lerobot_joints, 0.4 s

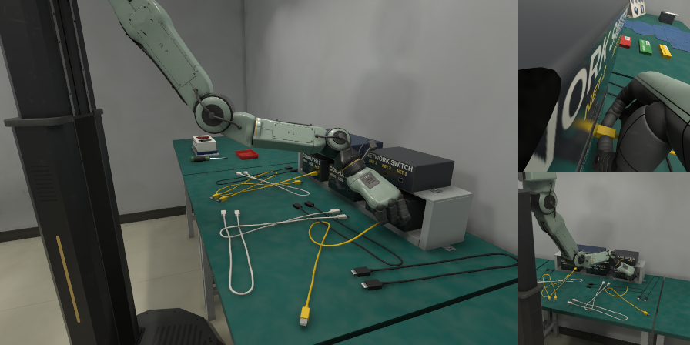R joints 5 27 55 -38 -53 97, 763 -153 842, 42 7 -91, 20 -98 2, 2, tips 20 42 128, 24 71 132, 8 54 76, -14 52 67. Torso joints 758. Base. Camera 357 -837 1211, 6 95 -30, 100 -7 -2
{"j1.pos": 5.4, "j2.pos": 26.7, "j3.pos": 54.9, "j4.pos": -37.8, "j5.pos": -53.2, "j6.pos": 96.7, "grip.pos": 2, "thumb_x.pos": 19.7, "thumb_y.pos": 41.7, "thumb_z.pos": 128.2, "index_x.pos": 24.0, "index_y.pos": 71.4, "index_z.pos": 131.7, "middle_x.pos": 8.1, "middle_y.pos": 53.8, "middle_z.pos": 75.7, "ring_x.pos": -13.7, "ring_y.pos": 52.1, "ring_z.pos": 67.2, "t1.pos": 757.7, "forward.pos": 0.0, "left.pos": 0.0, "turn_left.pos": 0.0}

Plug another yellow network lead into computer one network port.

{"j1.pos": 5.3, "j2.pos": 26.8, "j3.pos": 54.8, "j4.pos": -37.8, "j5.pos": -53.3, "j6.pos": 96.6, "grip.pos": 7, "thumb_x.pos": 19.6, "thumb_y.pos": 36.6, "thumb_z.pos": 128.2, "index_x.pos": 22.9, "index_y.pos": 75.2, "index_z.pos": 131.5, "middle_x.pos": 8.1, "middle_y.pos": 54.2, "middle_z.pos": 75.3, "ring_x.pos": -13.7, "ring_y.pos": 52.1, "ring_z.pos": 66.5, "t1.pos": 757.6, "forward.pos": 0.0, "left.pos": 0.0, "turn_left.pos": 0.0}
